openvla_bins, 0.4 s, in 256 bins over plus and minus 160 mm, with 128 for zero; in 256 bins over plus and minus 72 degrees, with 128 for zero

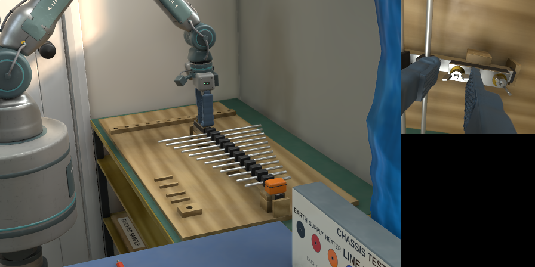R 10 -42 1964, 5 94 33, -23 -31 92, 37. Base. Camera 707, -5 -94 -33

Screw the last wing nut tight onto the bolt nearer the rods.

125 129 126 126 100 119 55 128 128 128
